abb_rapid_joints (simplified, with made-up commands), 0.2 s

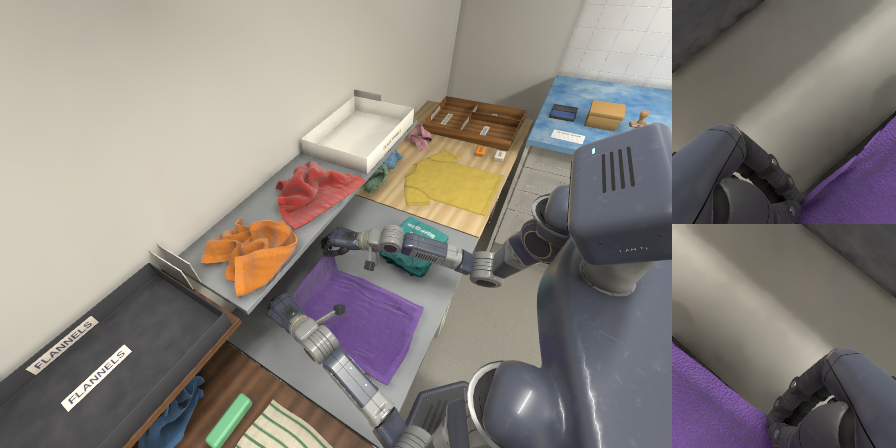R joints 30 26 -47 86 13 -34 7, 647 -116 120, 53 14 -84, 81 22 55, 0, tips 15 44 124, 21 52 125, 4 55 126, -13 48 122, -27 50 109. L joints 24 23 -36 86 17 -35 -3, 647 125 119, 53 -14 -84, -81 22 -55, 0, tips 15 -42 124, 21 -51 125, 4 -54 126, -13 -47 122, -28 -49 110. Torso joints 595. Base. Camera 181 430 978, 43 -56 -71, -84 -54 -8
T_ROB_R: MoveAbsJ [30.2,26.4,-47.4,86.2,12.9,-33.7,6.8], v10, fine, tool0;
T_ROB_R: g_MoveTo 0.0;
T_ROB_R: Set_thumb [15.0,43.9,123.5];
T_ROB_R: Set_index [21.2,51.9,124.9];
T_ROB_R: Set_middle [3.7,55.4,125.8];
T_ROB_R: Set_ring [-12.6,47.9,121.7];
T_ROB_R: Set_little [-27.1,50.2,109.2];
T_ROB_L: MoveAbsJ [24.1,23.5,-36.0,86.2,16.7,-34.7,-2.9], v10, fine, tool0;
T_ROB_L: g_MoveTo 0.0;
T_ROB_L: Set_thumb [15.2,-42.2,124.1];
T_ROB_L: Set_index [20.7,-50.8,124.9];
T_ROB_L: Set_middle [3.9,-53.7,125.6];
T_ROB_L: Set_ring [-13.0,-46.7,121.6];
T_ROB_L: Set_little [-27.9,-48.6,109.6];
Set_torso [595.1];
Set_base [0.0,0.0,0.0];

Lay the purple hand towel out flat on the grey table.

T_ROB_R: MoveAbsJ [27.3,30.2,-46.8,78.8,14.5,-31.8,7.9], v150, fine, tool0;
T_ROB_R: Set_thumb [16.2,52.3,120.5];
T_ROB_R: Set_index [20.2,47.7,123.4];
T_ROB_R: Set_middle [4.0,52.0,124.4];
T_ROB_R: Set_little [-27.0,50.2,109.3];
T_ROB_L: MoveAbsJ [22.2,27.3,-35.9,78.7,18.2,-32.7,-2.4], v150, fine, tool0;
T_ROB_L: Set_thumb [15.2,-49.2,122.1];
T_ROB_L: Set_index [20.5,-47.8,124.2];
T_ROB_L: Set_middle [4.2,-50.9,124.0];
T_ROB_L: Set_little [-27.8,-48.5,109.6];
Set_base [0.2,-0.1,0.0];
